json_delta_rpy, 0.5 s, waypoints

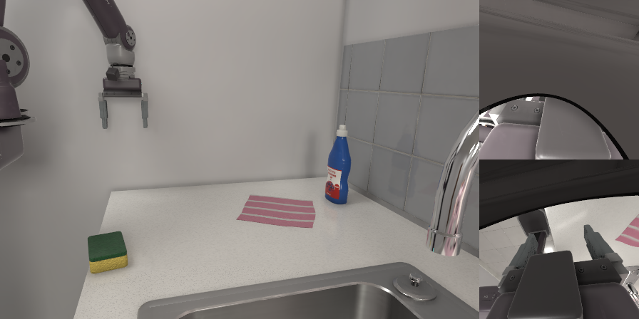R 339 -394 219, 0 0 -100, 0 -100 0, 94. L 350 -26 289, 0 0 -100, 0 -100 0, 94. Camera -615 -454 347, 93 -27 -24, -27 -96 2

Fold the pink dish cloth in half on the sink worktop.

{"right": {"position": {"x": -20.2, "y": -42.3, "z": -13.9}, "rotation": {"roll": -0.4, "pitch": -0.1, "yaw": -4.1}}, "left": {"position": {"x": -0.4, "y": 0.5, "z": 0.2}}}
